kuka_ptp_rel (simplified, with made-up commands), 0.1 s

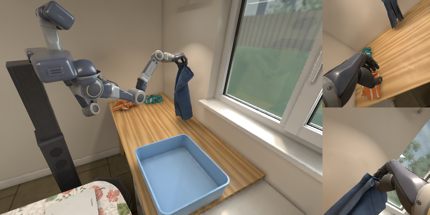R joints -8 67 -2 63 -29 -55 24, 785 -178 1314, 67 -18 -72, 70 -19 69, 0, tips 14 37 124, 22 51 126, 5 51 126, -13 47 122, -28 49 109. L joints -37 22 70 126 12 -106 -47, 409 257 1042, 8 -2 -100, -96 26 -9, 26, tips 15 -27 125, 21 -67 125, 4 -67 125, -13 -67 122, -28 -70 109. Torso joints 692. Base. Camera -101 -907 1542, 60 66 -46, 74 -67 0

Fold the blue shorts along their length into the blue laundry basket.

R: PTP_REL {A1 -0.20, A2 -0.11, A3 -0.11, A4 -0.58, A5 -1.08, A6 0.22, A7 1.21}
L: GRIP(25.2)
